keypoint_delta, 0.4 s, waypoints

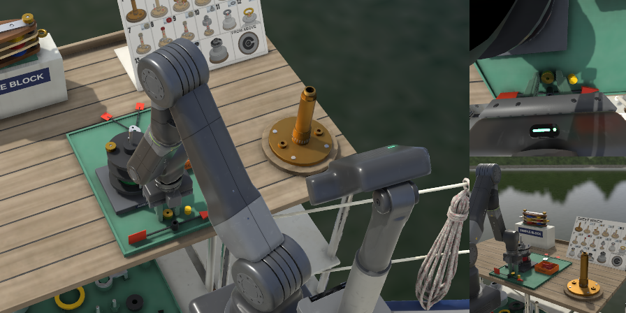R -64 1556 1148, 0 100 0, 89 0 45, 33. Base. Camera 1580, 5 76 65, 100 -6 0

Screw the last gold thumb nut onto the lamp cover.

R500501500529499515470499485 B500500500
